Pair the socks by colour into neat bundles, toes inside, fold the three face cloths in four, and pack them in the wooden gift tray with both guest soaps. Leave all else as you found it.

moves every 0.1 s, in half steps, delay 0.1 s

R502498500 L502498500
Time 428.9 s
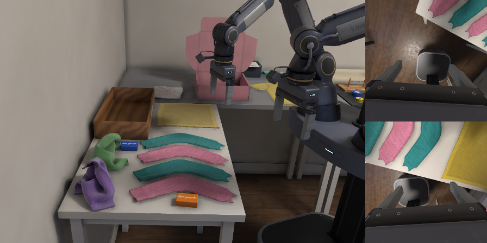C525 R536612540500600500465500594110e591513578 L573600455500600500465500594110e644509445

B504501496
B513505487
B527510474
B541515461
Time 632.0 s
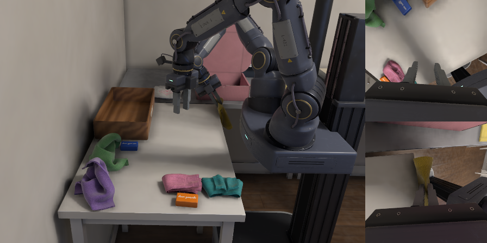C525 R544645606556583501583444500007e556548649 L501612508500600500564501577038e555510471

R453504499
R455504499500500498500
R455502499
R455502499500500498500e471524494
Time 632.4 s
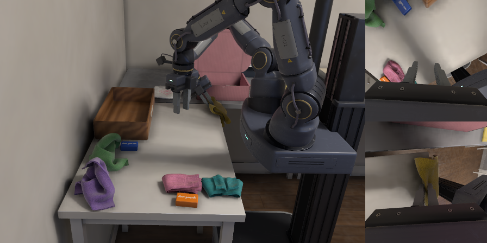C525 R535646606558581500581442500007e549553648 L501612508500600500564501577038e555510471

R455502499e471526494
R454502497e471522492
R453502499e472518488
R453502499e472520488
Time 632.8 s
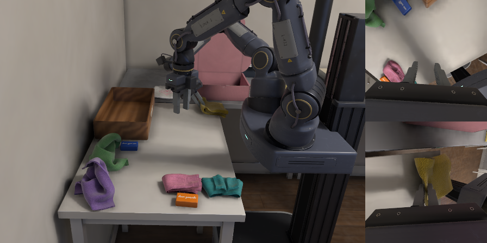C525 R525647606559581500581441500007e543557647 L501612508500600500564501577038e555510471

R453502499
R458500498
R462500498
R471500500
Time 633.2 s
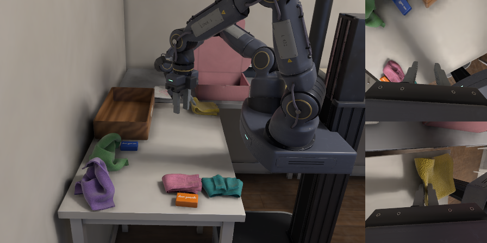C525 R515647606559581500581441500007e537561644 L500612508500600500564501577038e555510470

R480500500
R490500498
hold
hold
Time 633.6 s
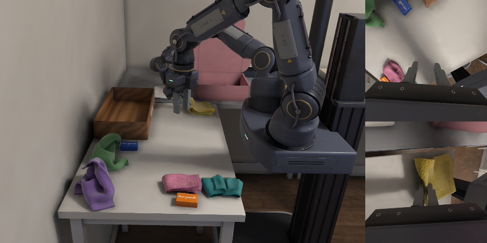C525 R511648606559581500581441500007e535562642 L501612508500600500564500577038e555510471

hold
R502498500500500500507
hold
hold
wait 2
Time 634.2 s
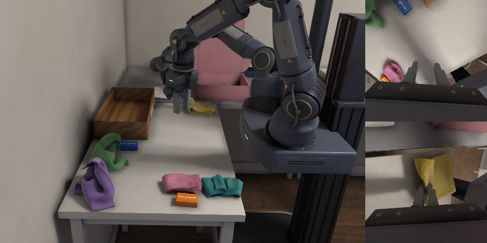C525 R511648606559581500581441500014e535562642 L501612508500600500564500577038e555510470

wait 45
R500498498500500500508
R498496498
R496494497500500500514
R496494499
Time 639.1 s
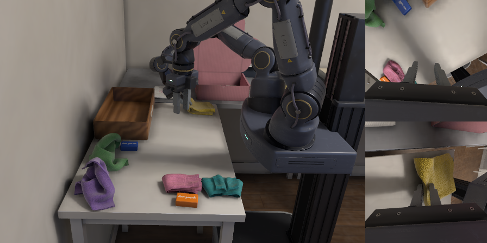C525 R511647606559581500581441500021e534562642 L501612508500600500564500577038e555510470

R494492499
R490492500
R482488500502500502500e495504497
R469480500501500504500
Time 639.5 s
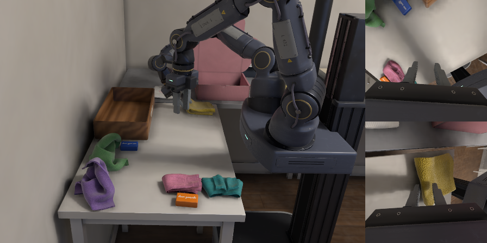C525 R508646606559581500581441500028e534562641 L501612508500600500564500577038e555510470

R464468499498500508500
R462456496498498512500
R469448490497494516500
R475444481496490522500e517464497
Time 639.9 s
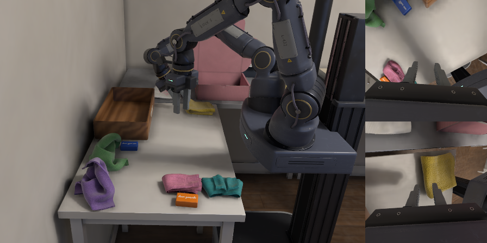C525 R501639606554584500584446502028e533560640 L501612508500600500564500577038e555510471

R481444474493488527503e526462503
R486448471493486527500
R486452469493482527504
R485452464493480525500
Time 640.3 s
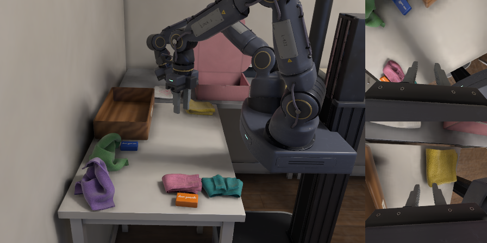C525 R497628600537593500592463512030e538552640 L501612508500600500564500577038e555510470

R485452462493478523500
R486454460493476523500e511478494
R486460460494476521503
R488464459494474517500
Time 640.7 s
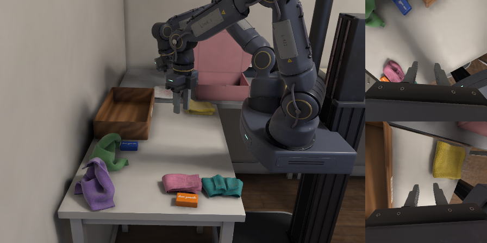C525 R493619593521598500594480529035e542545638 L501612508500600500564500577038e555510471

R490470459495474515500
R493476462498476512500
R496482471498480510500
R496488479499486506500
